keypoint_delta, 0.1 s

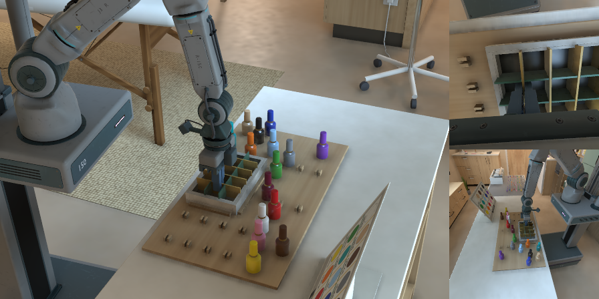R -41 992 1307, 0 100 0, 40 0 92, 2. Base. Camera 1043, -1 56 83, 100 3 0

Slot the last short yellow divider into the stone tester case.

R500503500502499504498499496 B500500500
